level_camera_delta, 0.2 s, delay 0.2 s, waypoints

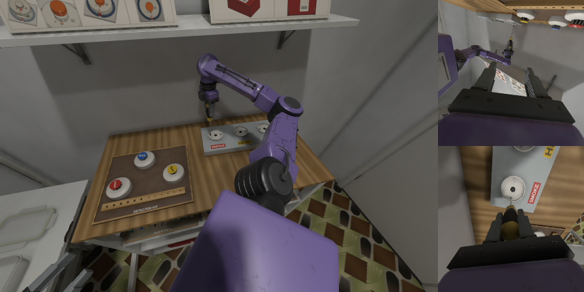R -45 434 600, 0 100 0, 54 0 -84, 30. L -344 454 10, 46 6 89, -89 1 46, 60. Base. Head -62 49. Camera 648, 0 76 66, 100 0 0

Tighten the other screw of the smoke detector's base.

R496500502501392500490 L500500500499501501500
